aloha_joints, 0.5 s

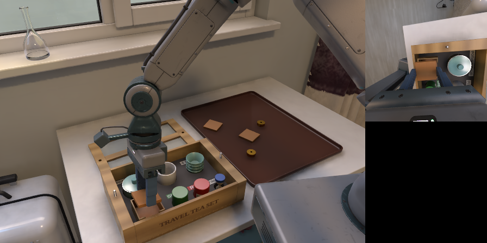R joints -34 45 40 111 -25 37 -24, 223 444 109, -20 6 -98, 93 34 -17, 53. Torso joints 533. Base. Camera -236 413 594, 83 -10 -55, -12 -99 -1
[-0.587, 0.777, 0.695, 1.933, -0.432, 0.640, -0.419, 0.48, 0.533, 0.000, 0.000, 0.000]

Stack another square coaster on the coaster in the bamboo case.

[-0.613, 0.807, 0.656, 1.935, -0.460, 0.605, -0.404, 0.39, 0.533, 0.000, 0.000, 0.000]
